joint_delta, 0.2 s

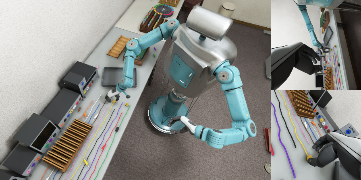R joints 69 22 -86 74 29 -73 88, 601 -153 48, 0 0 -100, 91 -41 0, 36, tips 15 21 124, 24 72 125, 7 72 125. L joints 27 61 -1 107 114 -73 -94, 468 293 301, 60 -33 -73, 25 94 -21, 15, tips 15 -32 125, 24 -62 125, 6 -62 126. Torso joints 325. Base. Camera 831 422 1110, -33 -44 -83, -84 53 5

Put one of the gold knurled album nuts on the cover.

R486507497504488510508501t500500500m500500500 Lt500500501i500500500m500500500 B500500500
